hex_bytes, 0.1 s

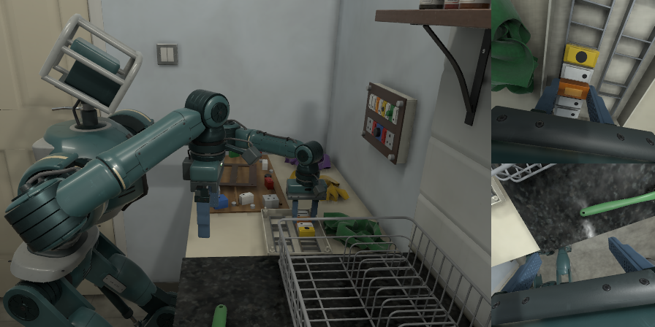R -64 368 678, 0 100 0, -6 0 -100, 110. L 185 575 1047, 0 100 0, -100 0 -3, 43. Base. Camera 617, 1 36 93, 100 -2 0

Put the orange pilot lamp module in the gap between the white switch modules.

8008008008008008000007FE800821800800800B2A800800800
